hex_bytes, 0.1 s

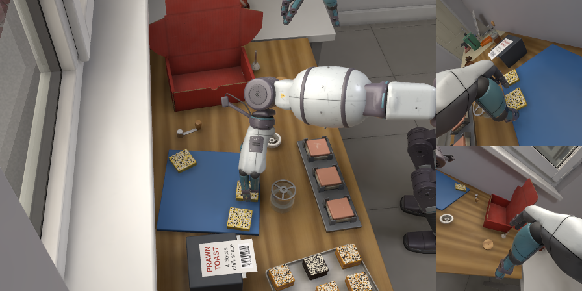R 262 932 1244, 0 100 0, -99 0 14, 119, tips 21 -14 152, 30 130 154, 6 130 155. L 70 1126 800, 0 100 -2, 11 2 99, 44, tips 21 -13 153, 22 -101 154, 9 -55 93. Base. Camera 1182, -1 77 64, 100 1 0

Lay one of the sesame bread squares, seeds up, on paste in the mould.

8008008008008008000008008008008008008008008008007FC7FB814800800800A0E800800800800800800800800800800800800
